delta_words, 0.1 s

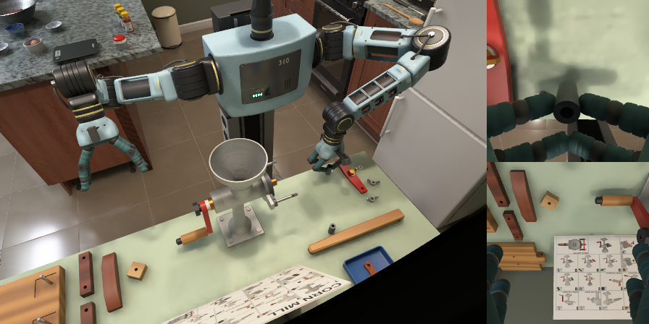R -329 540 444, 18 87 -46, 93 0 37, 112, tips 19 -66 131, 19 66 131, -19 66 131, -19 -66 131. L 233 794 649, -1 100 0, -93 -1 -37, 14, tips 19 14 109, 19 -16 109, -19 -5 108, -19 7 109. Base. Camera 832, -4 76 65, 100 5 0

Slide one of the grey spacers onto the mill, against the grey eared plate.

R right 0 tipaway 0t500500500i500500500m500500500r500500500 L left 18 up 47 near 5 tipnear 4 tipleft 12 close 14t500498499i500504498m500503498r500497498 B500500500
